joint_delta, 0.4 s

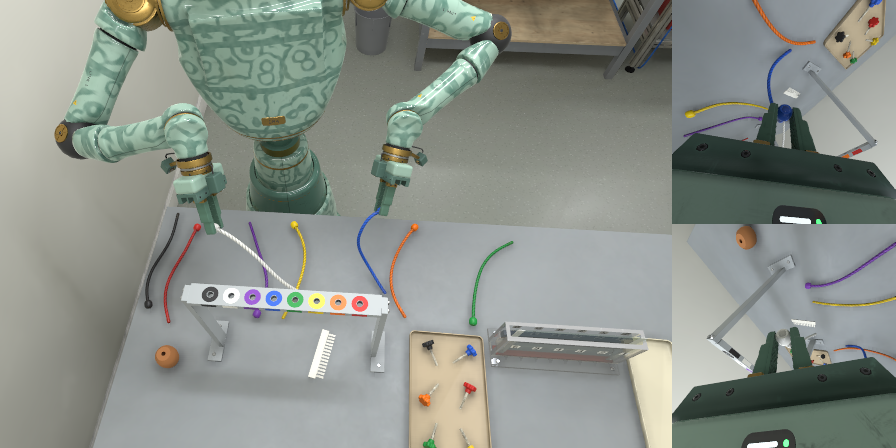R joints 46 38 -56 130 68 -117 38, 449 -143 293, 59 8 -80, -76 40 -52, 18. L joints 30 70 -66 130 28 -49 10, 395 235 192, 63 -31 -71, 78 22 59, 18. Torso joints 443. Base. Camera 960 49 1109, -51 7 -86, 14 99 0

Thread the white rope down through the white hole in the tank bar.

R647477494501644394378482 L619439420502495545212482 T499 B500500500
